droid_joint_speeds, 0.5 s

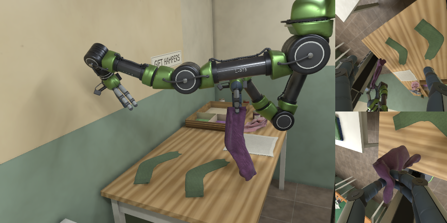R joints -23 12 136 72 -105 148, 337 69 1138, -15 44 -88, 22 -86 -47, 0, tips 0 -12 145, 12 5 147, -12 5 146. L joints 17 75 37 38 -108 150, 717 334 1217, -42 -22 -88, 76 -61 -21, 126, tips 0 75 145, 12 -74 146, -12 -74 146. Torso joints 653. Base. Camera 38 1169 1500, 49 -82 -29, -87 -48 -8

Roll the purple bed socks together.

[0.21, -0.15, 0.11, -0.12, 0.23, 0.15, 1.00, 0.000, 0.000, 0.000, 0.000, 0.000, 0.000, 0.000, 0.000, 0.000, 0.00, 0.00, 0.00, 0.00, 0.00, 0.00, 0.00, 0.000, 0.000, 0.000, 0.000, 0.000, 0.000, 0.000, 0.000, 0.000, 0.000, 0.000, 0.000, 0.000]
